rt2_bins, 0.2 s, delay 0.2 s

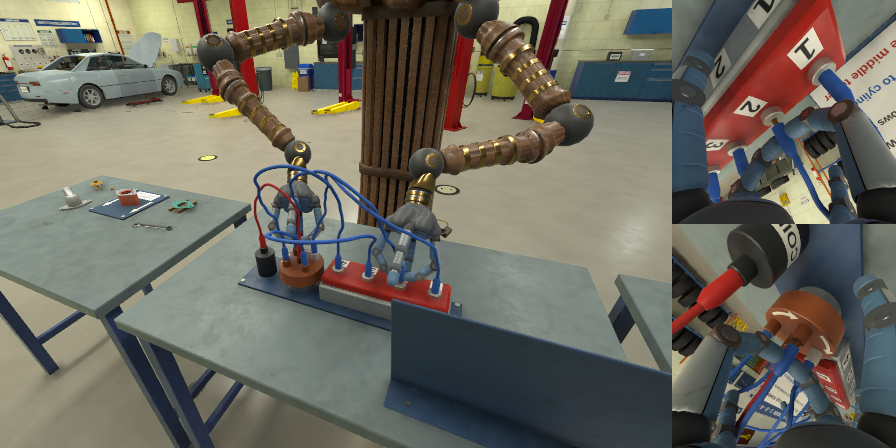R 718 -99 121, 69 30 -66, -41 91 -2, 10, tips 0 -14 161, 116 0 177, 3 15 161, -118 0 176. L 757 198 118, 63 -2 -77, 1 100 -1, 10, tips 0 15 161, 116 0 177, -1 -15 161, -118 0 177. Base. Camera 1316 283 592, -79 -34 -51, -39 92 -2

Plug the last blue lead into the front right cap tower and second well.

0 128 128 123 128 128 128 255 128 129 127 128 128 128 128 128 127 128 128 128 128 127 123 128 128 128 255 128 127 127 128 128 128 128 128 127 128 128 128 128 128 128
